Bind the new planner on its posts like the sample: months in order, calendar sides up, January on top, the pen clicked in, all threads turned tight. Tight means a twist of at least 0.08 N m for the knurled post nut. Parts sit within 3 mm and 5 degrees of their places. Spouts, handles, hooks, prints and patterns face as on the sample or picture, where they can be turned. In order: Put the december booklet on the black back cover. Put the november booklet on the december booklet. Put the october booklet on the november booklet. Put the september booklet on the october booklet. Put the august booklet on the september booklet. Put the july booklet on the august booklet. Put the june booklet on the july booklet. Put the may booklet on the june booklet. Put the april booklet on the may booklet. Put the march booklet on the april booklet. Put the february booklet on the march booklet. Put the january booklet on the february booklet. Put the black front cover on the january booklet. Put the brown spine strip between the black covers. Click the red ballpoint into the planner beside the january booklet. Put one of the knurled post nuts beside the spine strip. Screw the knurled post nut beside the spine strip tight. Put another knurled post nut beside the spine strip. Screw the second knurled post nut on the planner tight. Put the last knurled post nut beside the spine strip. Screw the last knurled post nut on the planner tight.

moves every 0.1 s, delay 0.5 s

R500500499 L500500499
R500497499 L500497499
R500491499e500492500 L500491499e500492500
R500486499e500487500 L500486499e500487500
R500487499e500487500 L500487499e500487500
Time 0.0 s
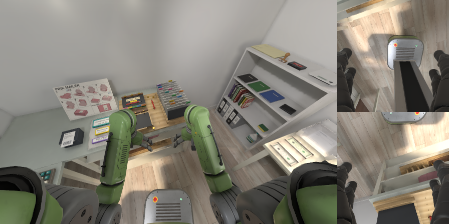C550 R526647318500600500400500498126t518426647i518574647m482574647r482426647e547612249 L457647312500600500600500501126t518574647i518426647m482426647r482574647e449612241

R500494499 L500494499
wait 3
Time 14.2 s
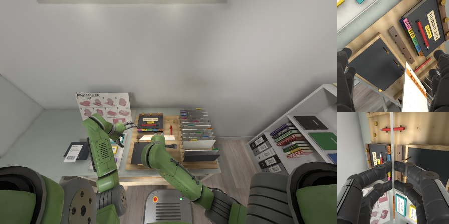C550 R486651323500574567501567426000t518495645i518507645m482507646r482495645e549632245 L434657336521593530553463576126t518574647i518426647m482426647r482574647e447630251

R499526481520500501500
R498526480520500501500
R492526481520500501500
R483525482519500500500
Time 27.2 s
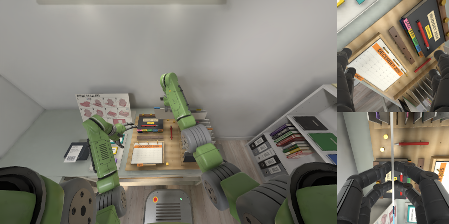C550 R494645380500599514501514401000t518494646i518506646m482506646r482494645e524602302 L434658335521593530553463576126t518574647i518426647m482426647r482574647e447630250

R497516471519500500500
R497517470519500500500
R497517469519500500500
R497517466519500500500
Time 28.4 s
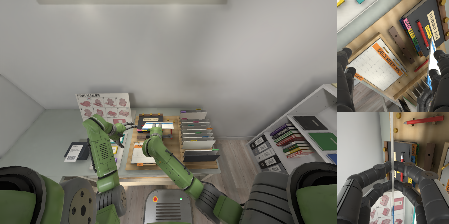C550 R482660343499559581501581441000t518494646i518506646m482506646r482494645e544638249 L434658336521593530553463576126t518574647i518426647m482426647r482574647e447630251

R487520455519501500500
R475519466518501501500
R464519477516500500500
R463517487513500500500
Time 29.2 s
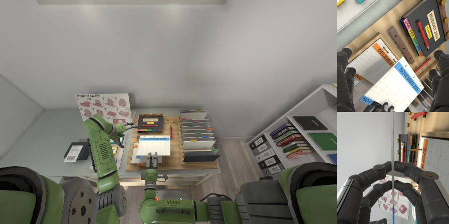C550 R471675308498508600500600492000t518494646i518506646m482506646r482494645e545643245 L434658336521593530553463576126t518574647i518426647m482426647r482574647e446630251

hold
hold
hold
R500500499
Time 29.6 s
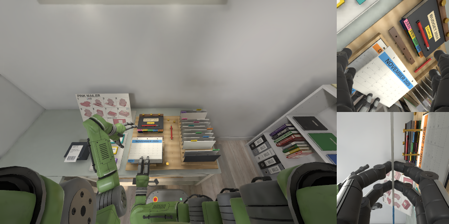C550 R462681306498498600500600502000t518494646i518506646m482506646r482494645e530642245 L435658336521593530553463576126t518574647i518426647m482426647r482574647e447630251

R500502499
R501505498500500499500
R502506498500499499500
R502506498499499499500
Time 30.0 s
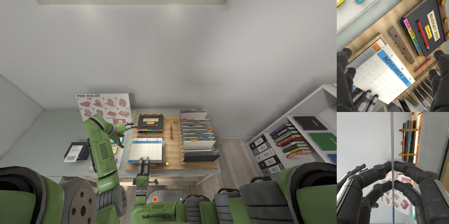C550 R462682306498499600500600501000t518494646i518506646m482506646r482494645e529642245 L434658336521593530553463576126t518574647i518426647m482426647r482574647e447630251

R502506499
R501506499
R500507499
R500507499
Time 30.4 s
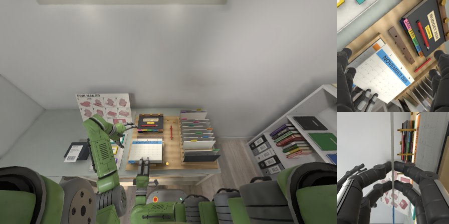C550 R462684305498499600501600501000t518494646i518506646m482506646r482494645e528642245 L434658336521593530553463576126t518574647i518426647m482426647r482574647e447630251

hold
hold
hold
hold
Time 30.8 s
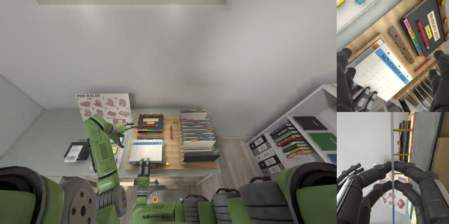C550 R462687305498500600502600500000t518494646i518506646m482506646r482494645e526642244 L434658336521593530553463576126t518574647i518426647m482426647r482574647e447630251

hold
R502500499
R502500499501500500500
hold
hold
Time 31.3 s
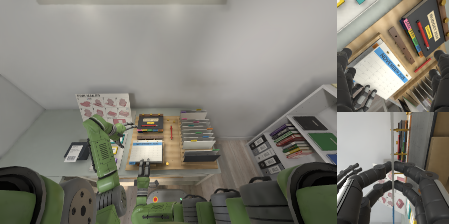C550 R462688305498500600502600500000t518494645i518506646m482506646r482494645e525642244 L434658336521593530553463576126t518574647i518426647m482426647r482574647e447630251

R501500500496500500500
R501501501492500500500
R501502502490500500500
R501502502488500500500t500524485i500466475m500465475r500533477
R501502501489500500500t500509496i500487494m500486494r500513494
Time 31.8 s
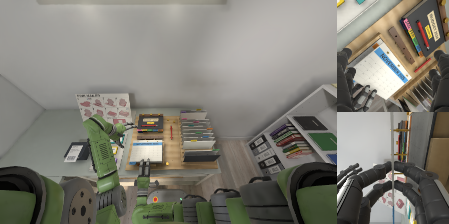C550 R463688305497499600502600501000t518494645i518506646m482506646r482494645e525642244 L434658336521593530553463576126t518574647i518426647m482426647r482574647e447630251

R501502501492500500500t500499500i500500501m500500501r500500501
R501500500496501501500t500499500i500501500m500501500r500499500
R501500499t500498499i500501499m500501499r500499499
R500500497499501501500t500498499i500501499m500502499r500499499
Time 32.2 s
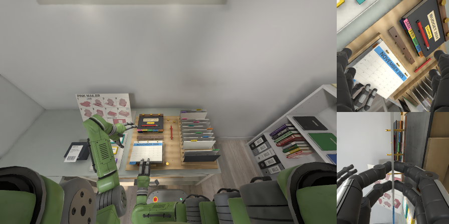C550 R462689306498511599502599489000t518494645i518506646m482506646r482494645e531643245 L434658336521593530553463576126t518574647i518426647m482426647r482574647e447630251

R500501495498501501500i500502499m500502499r500498499
R501502492497500501500
R502503489497500500500i500501500r500499500
R502504485496500500500
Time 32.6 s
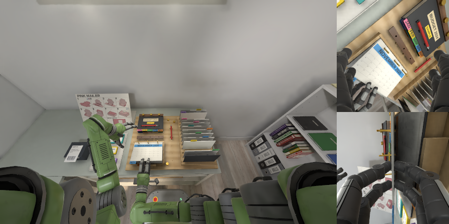C550 R463690306498521598501598479001t518492646i518509647m482508647r482492646e533643245 L434658336521593530553463576126t518574647i518426647m482426647r482574647e447630251

R502504483495500500500r500501500
R507500483494500500500m500501500r500500501
R515495485494500500500t500499501i500501500r500499501
R527487492495500500500t500498501r500498501
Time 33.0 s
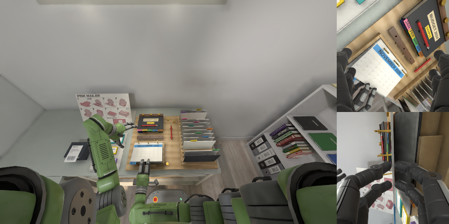C550 R462691304499524597500597476004t518490645i518511646m482510646r482490645e533643245 L434658336521593530553463576126t518574647i518426647m482426647r482574647e447630251

R537480500495500500500m500501500
R542473511492501500500
R542468520489501500500
R539466528486501500500i500501500r500499500
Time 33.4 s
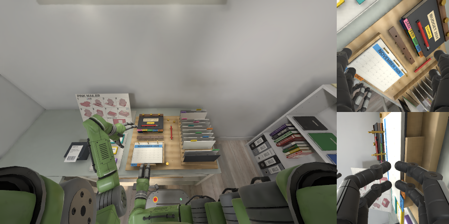C550 R465692297498531595501595469005t518490645i518511646m482511646r482490646e538643244 L434658336521593530553463576126t518574647i518426647m482426647r482574647e447630251

R536466532485500499500t500499500
R534466534484500499500
R534466534484501500500
R536468532483501500500
